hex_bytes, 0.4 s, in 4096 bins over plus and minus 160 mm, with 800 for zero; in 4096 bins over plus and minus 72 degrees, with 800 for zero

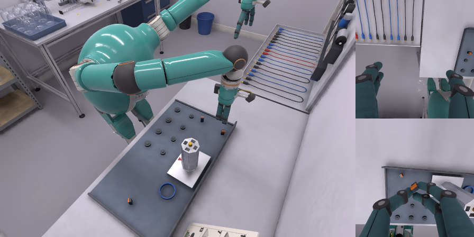R 155 551 482, 1 100 -5, -42 -4 -91, 2, tips 0 -11 145, 12 14 147, -12 2 144. L 287 427 906, 0 100 0, -55 0 -83, 126, tips 0 75 145, 12 -74 147, -12 -74 147. Base. Camera 728, -2 76 65, 100 2 0

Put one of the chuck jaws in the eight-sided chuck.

661B9563C80B81B5B0FFF800800800800800800800800800800800800800800800000800800800800800800800800800800800800
